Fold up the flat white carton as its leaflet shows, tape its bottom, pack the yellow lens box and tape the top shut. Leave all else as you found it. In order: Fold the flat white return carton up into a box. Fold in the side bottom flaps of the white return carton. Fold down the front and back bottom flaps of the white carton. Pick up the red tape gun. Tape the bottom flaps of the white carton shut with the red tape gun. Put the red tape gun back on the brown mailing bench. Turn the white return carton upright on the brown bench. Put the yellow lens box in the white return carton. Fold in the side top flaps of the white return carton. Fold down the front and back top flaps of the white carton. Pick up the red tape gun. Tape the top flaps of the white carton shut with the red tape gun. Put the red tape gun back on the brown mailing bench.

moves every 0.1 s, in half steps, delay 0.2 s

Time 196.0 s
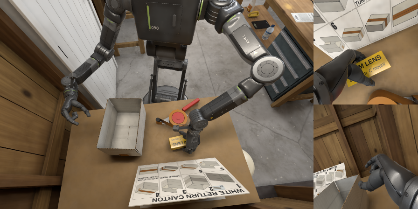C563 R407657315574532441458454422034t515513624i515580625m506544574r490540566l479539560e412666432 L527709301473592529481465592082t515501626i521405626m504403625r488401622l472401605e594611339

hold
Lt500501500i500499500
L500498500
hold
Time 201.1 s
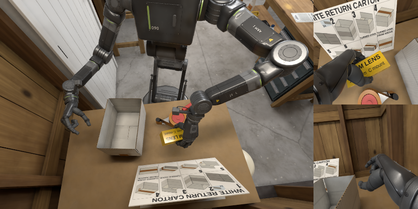C563 R409660303559550437466445424034t515513624i515580625m506544574r490540566l479539560e410664424 L514671301456589511482479596054t516485624i520417625m504416625r487416622l473411609e603597342

R513494477524502528500e458464476 L430416562479492474500t501467492i501522497e402454457
R507488488529500522500e460460477 L417434559489496469500e370450456
R508486496532498517500 L403446551499502469500e357450463
R504484505533496513500 L394462537509508475500e360466476
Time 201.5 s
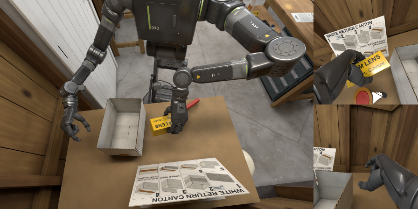C563 R411661297547569446475451416034t515513624i515580625m506544574r490540566l479539560e403658419 L501655312468595495475497597054t515486624i521417626m504416625r488416622l473411609e586589335

R505482514534494511500 L388470528515514481500e376476488
R500480520535492510500 L388480515520518490500e392492496
R499480524535490507500 L388486505524522495500e406504501
R495478526535488504500 L388490495526524502500e416514504
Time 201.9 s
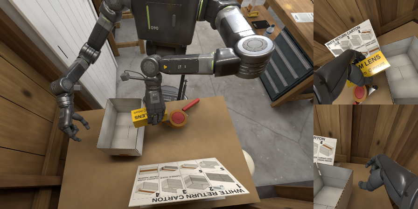C563 R411659300543583465482470406034t515513624i515580625m506544574r490540566l479539560e397651414 L479650318482598505482491598054t515486624i521417626m504416625r488416622l473411609e561584331

R491482528535486504500 L387494489527524508500
R472484529532486504500 L388494485527524511500
R461490528528486506500 L394494484527522511500
R468494518518490506500 L430496489517514508500
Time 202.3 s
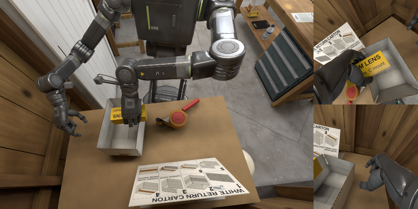C563 R408656306542590489490492401034t515513624i515580625m506544574r490540566l479539560e393642408 L457649317483595527498473596054t515486624i521417626m504416625r488416622l473411609e545588333

R488494509508496503500 L472496496506506505500
hold
hold
hold
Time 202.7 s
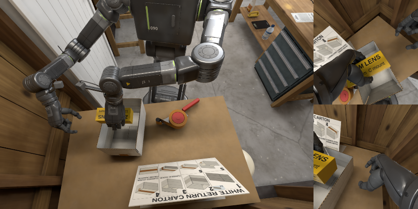C563 R403655308541591498494500400034t515513624i515580625m506544574r490540566l479539560e391639407 L447649316482592535506465594054t515486624i521417626m504416625r488416622l473411609e537591334

hold
hold
R500500500
hold
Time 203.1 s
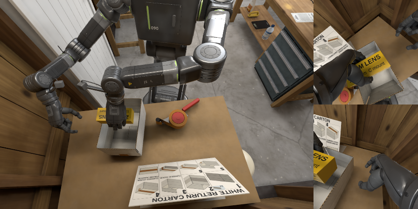C563 R404655308541591498494500400034t515513624i515580625m506544574r490540566l479539560e391639407 L447649316481592535506465594054t515486624i521417626m504416625r488416622l473411609e538591334

hold
hold
hold
hold
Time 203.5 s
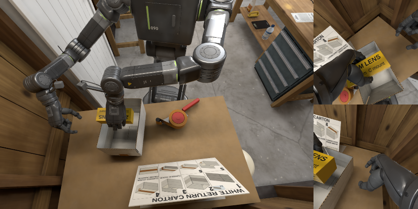C563 R403656308541591498494500400034t515513624i515580625m506544574r490540566l479539560e391639407 L448649316481592535505465594054t515486624i521417626m504416625r488416622l473411609e538591334

L503538502t500467492m501510499r500506499
L503582502e492542501
L505612504e488558503
L504610501
L506610502e497584510
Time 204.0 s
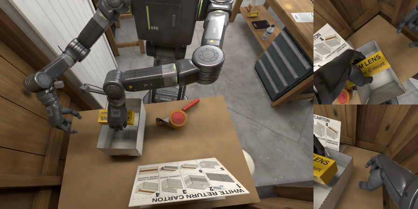C563 R403656308541591498494500400034t515513624i515580625m506544574r490540566l479539560e391639407 L448659316482592535506465594054t515486624i521417626m504416626r488416622l473411609e537598334

L505610504e494604518
L505608504e495612526
L505602504
L503600502e484578533
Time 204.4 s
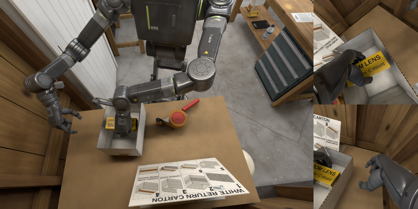C563 R403656308541591498494500400034t515513624i515580625m506544574r490540566l479539560e391639407 L448682316481592535506465594054t514486624i521417626m505416626r488416622l473411609e536617337

L502594501e480568535
L503568502
L503536502
L502514501
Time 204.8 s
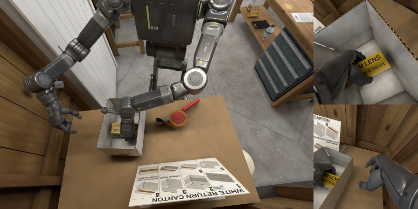C563 R403656308541591498494500400034t515513624i515580625m506544574r490540566l479539560e391639407 L448702316481592535506465593054t514486624i521417626m505416626r488416622l473411609e533630344

L502512501t502467492m500510498
L503506500
hold
hold
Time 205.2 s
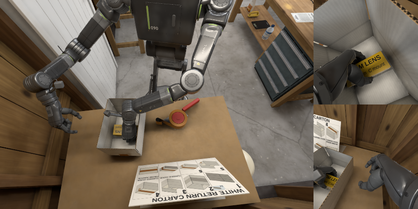C563 R403656308541591498494500400034t515513624i515580625m506544574r490540566l479539560e391639407 L448706316481592535506466594054t515486624i521418626m504417625r488417621l473411609e533632345

hold
L503496500500500500500
Lt502465491i499520496
hold
hold
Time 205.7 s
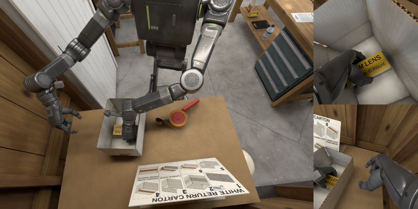C563 R403656308541591498494500400034t515513624i515580625m506544574r490540566l479539560e391639406 L448706316481592534505466594054t515486624i521418626m504417625r488417621l473411609e533631345

hold
hold
hold
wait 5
Lt502472494i500516498m500507499r500505500
